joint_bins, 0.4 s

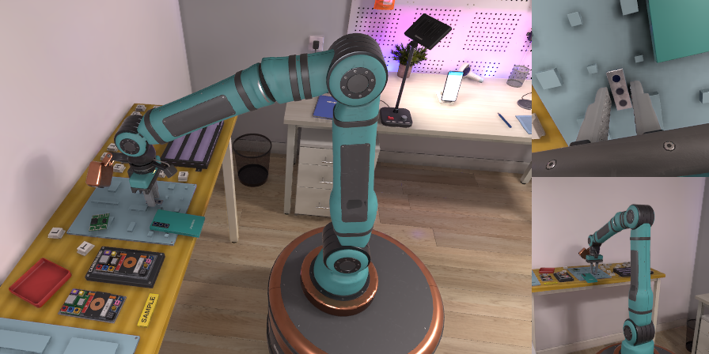R joints -14 2 114 0 64 3, 620 144 19, 0 0 -100, -19 98 0, 23. Camera 63 769 809, 24 -70 -67, -95 -32 0

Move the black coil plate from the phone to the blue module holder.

121 125 121 128 138 135 54
